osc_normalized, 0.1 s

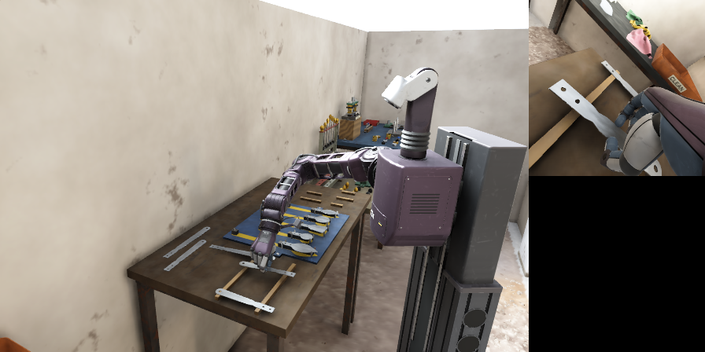R 414 -71 849, 2 4 -100, 41 91 5, 9, tips 15 24 91, 15 53 92, 5 37 56, -9 34 50, -18 34 45. Base. Camera 452 850 1462, -3 -95 -32, -100 3 1

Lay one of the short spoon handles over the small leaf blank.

[0.000, 0.004, 0.005, 0.000, 0.000, 0.000, 1.00, 0.000, 0.000, 0.000, 0.000, 0.000, 0.000, 0.000, 0.000, 0.000, 0.000, 0.000, 0.000, 0.000, 0.000, 0.000, 0.000, 0.000, 0.000]
